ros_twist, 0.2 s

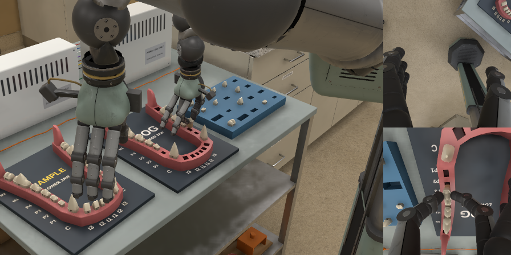R 403 -352 88, -3 -5 -100, 52 85 -6, 10, tips 0 -15 145, 23 95 135, 0 13 146, -23 95 135. L 425 317 403, 0 0 -100, 0 -100 0, 126, tips 0 76 145, 23 -74 147, 0 -74 147, -23 -74 147. Base. Camera 203 929 882, 13 -83 -54, -98 -18 5

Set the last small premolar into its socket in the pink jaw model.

right_twist: {linear: {x: -0.001, y: -0.001, z: -0.019}, angular: {x: -0.23, y: -0.03, z: 0.00}}
right_gripper: {position: 0.000}
right_thumb: {thumb_x: 0.000, thumb_y: 0.000, thumb_z: 0.000}
right_index: {index_x: 0.000, index_y: 0.000, index_z: 0.000}
right_middle: {middle_x: 0.000, middle_y: 0.000, middle_z: 0.000}
right_ring: {ring_x: 0.000, ring_y: 0.000, ring_z: 0.000}
left_twist: {linear: {x: 0.000, y: 0.000, z: 0.000}, angular: {x: 0.00, y: 0.00, z: 0.00}}
left_gripper: {position: 0.126}
left_thumb: {thumb_x: 0.000, thumb_y: 0.000, thumb_z: 0.000}
left_index: {index_x: 0.000, index_y: 0.000, index_z: 0.000}
left_middle: {middle_x: 0.000, middle_y: 0.000, middle_z: 0.000}
left_ring: {ring_x: 0.000, ring_y: 0.000, ring_z: 0.000}
cmd_vel: {linear: {x: 0.000, y: 0.000}, angular: {z: 0.00}}
